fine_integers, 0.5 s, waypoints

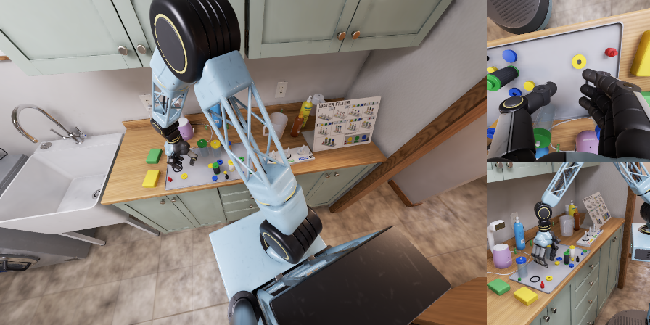R 616 252 1003, -1 -1 -100, 45 89 -1, 44, tips 0 -35 176, 30 32 178, 0 33 178, -30 33 178. Camera 6 174 1733, 53 -24 -81, -41 -91 0
61599,25157,100283,-7321,-30484,133,4400,0,-3460,17574,3034,3239,17819,0,3270,17800,-3034,3269,17821

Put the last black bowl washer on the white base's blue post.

67083,31341,96211,-5433,-31005,55,4429,0,-3501,17590,3034,3300,17830,0,3258,17796,-3034,3280,17815
